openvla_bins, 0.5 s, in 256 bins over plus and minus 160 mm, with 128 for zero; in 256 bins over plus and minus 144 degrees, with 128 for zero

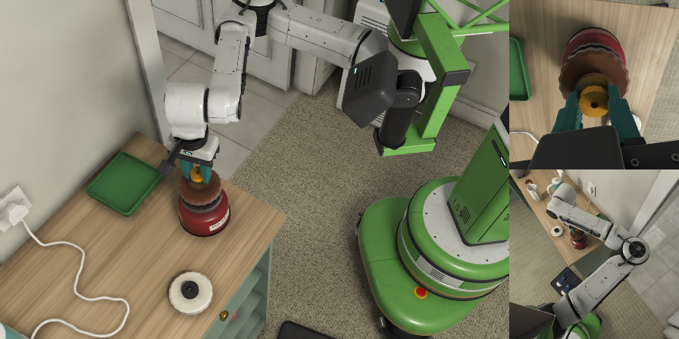R -124 7 1085, 0 56 83, 95 25 -17, 32. Base. Camera 1080, 0 -57 -82

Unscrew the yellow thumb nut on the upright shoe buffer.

128 128 128 128 128 129 128 128 128 128
